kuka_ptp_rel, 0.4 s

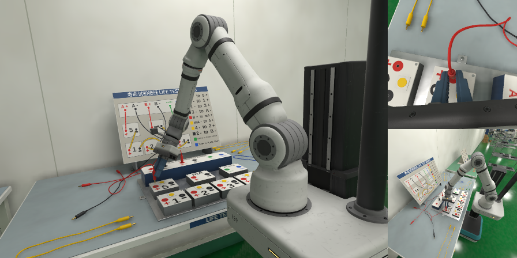R joints 76 32 120 55 45 -138, 296 -402 93, 55 16 -82, 29 -96 0, 11. Torso joints 512. Base. Camera 478 441 421, -38 -91 -19, -91 40 -7

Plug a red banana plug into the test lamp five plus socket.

GRIP(0.0)
